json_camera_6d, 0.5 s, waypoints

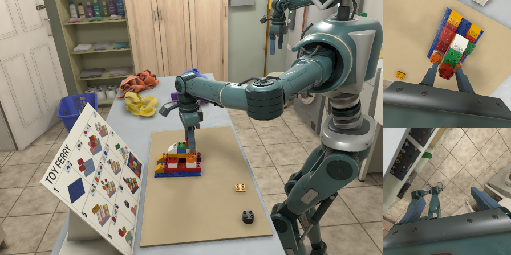R 424 -393 1531, 5 88 47, 52 -43 74, 110. L -6 47 1048, 4 88 47, -21 -45 87, 43. Base. Camera 644, -5 -88 -47
{"right": {"position": [0.424, -0.393, 1.531], "rotation": [-0.853, -0.204, 0.481, 0.520, -0.426, 0.741], "gripper": 0.110}, "left": {"position": [-0.006, 0.047, 1.048], "rotation": [-0.976, 0.135, -0.169, -0.213, -0.454, 0.865], "gripper": 0.043}, "base": [0.000, 0.000, 0.000]}

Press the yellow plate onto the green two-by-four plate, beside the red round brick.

{"right": {"position": [0.425, -0.393, 1.532], "rotation": [-0.853, -0.204, 0.481, 0.520, -0.426, 0.741], "gripper": 0.110}, "left": {"position": [-0.001, 0.024, 1.029], "rotation": [-0.977, 0.133, -0.164, -0.208, -0.455, 0.866], "gripper": 0.044}, "base": [0.000, 0.000, 0.000]}
